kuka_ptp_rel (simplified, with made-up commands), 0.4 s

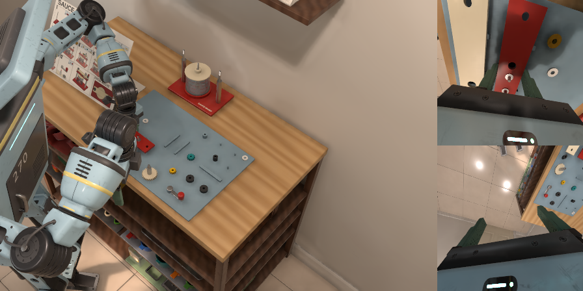R joints 110 25 -69 94 -76 115 -106, 418 -112 398, 0 1 -100, 0 100 1, 110. L joints 81 79 -105 130 65 -68 24, 273 352 27, 0 0 -100, 54 84 0, 50. Torso joints 513. Base. Camera 710 -813 1450, -6 63 -77, 99 15 5

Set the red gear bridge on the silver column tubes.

R: PTP_REL {A1 -0.01, A2 0.07, A3 0.03, A4 0.10, A5 0.03, A6 0.00, A7 0.04}
L: PTP_REL {A1 1.43, A2 1.21, A3 1.46, A4 1.51, A5 2.07, A6 -2.11, A7 -0.67}
L: GRIP(41.1)
